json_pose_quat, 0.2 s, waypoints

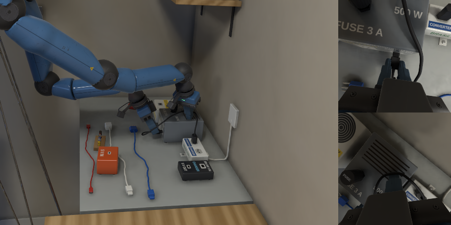R 694 99 112, 28 33 -90, 76 -65 0, 0. L 555 107 47, 47 0 -88, 0 -100 -1, 19. Base. Camera 274 -1398 782, 20 90 -39, 98 -19 7
{"right": {"position": [0.694, 0.099, 0.112], "rotation": [0.091, -0.885, -0.410, -0.200], "gripper": 0.000}, "left": {"position": [0.555, 0.107, 0.047], "rotation": [0.003, -0.970, 0.002, -0.244], "gripper": 0.019}, "base": [0.000, 0.000, 0.000]}

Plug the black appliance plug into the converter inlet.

{"right": {"position": [0.693, 0.098, 0.096], "rotation": [0.090, -0.887, -0.411, -0.193]}, "left": {"position": [0.580, 0.107, 0.047], "rotation": [0.001, -0.966, 0.003, -0.259], "gripper": 0.000}, "base": [0.001, 0.000, 0.000]}
